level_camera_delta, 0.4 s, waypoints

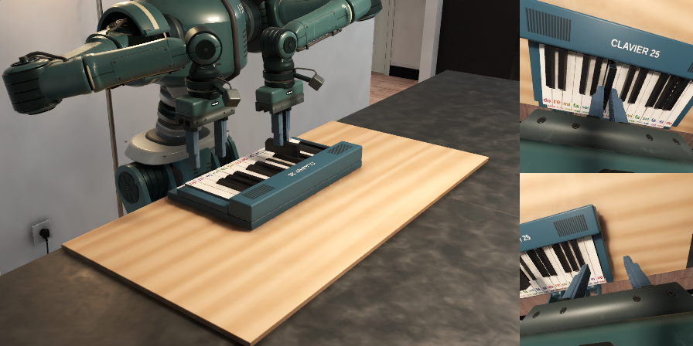R -102 444 1116, 0 100 0, -63 0 -78, 60. L 44 480 1304, 4 100 -2, -63 1 -78, 11. Base. Camera 587, 0 40 92, 100 1 0

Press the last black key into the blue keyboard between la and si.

R500500500 L503519499498500500489 B500500500
